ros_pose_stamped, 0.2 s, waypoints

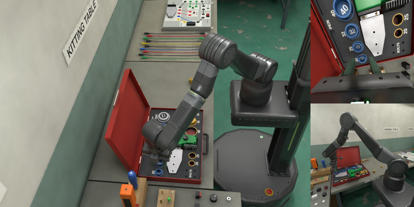R 487 421 73, 0 0 -100, -98 18 0, 41. Base. Camera 313 1118 1191, 15 -68 -72, -99 -12 -9
pose: {position: {x: 0.4871, y: 0.4206, z: 0.0726}, orientation: {x: -0.640, y: 0.768, z: -0.002, w: 0.000}}
gripper: {position: 0.0406}
base: {forward: 0.0000, left: 0.0000, turn_left: 0.000}

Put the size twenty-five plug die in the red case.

pose: {position: {x: 0.4721, y: 0.3798, z: 0.0863}, orientation: {x: -0.640, y: 0.768, z: -0.002, w: -0.001}}
base: {forward: -0.0001, left: 0.0001, turn_left: 0.000}
